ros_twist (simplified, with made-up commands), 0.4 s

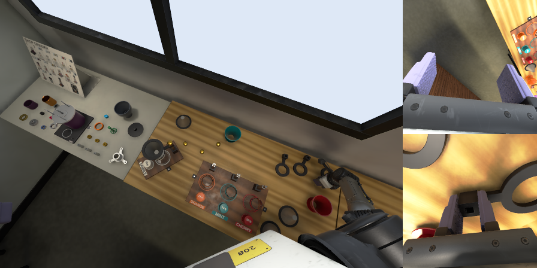R 47 -685 23, 0 1 -100, 11 -99 -1, 26. L 313 410 622, 0 0 -100, 0 -100 0, 94. Base. Head -20 69. Camera 213 -19 962, 34 -12 -93, -34 -94 0

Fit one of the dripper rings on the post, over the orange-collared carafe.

right_twist: {linear: {x: 0.000, y: 0.000, z: 0.057}, angular: {x: 0.00, y: 0.00, z: 0.17}}
right_gripper: {position: 0.000}
left_twist: {linear: {x: 0.000, y: 0.000, z: 0.000}, angular: {x: 0.00, y: 0.00, z: 0.00}}
left_gripper: {position: 0.094}
cmd_vel: {linear: {x: 0.000, y: 0.000}, angular: {z: 0.000}}
head: {pan: 0.00, tilt: 0.00}
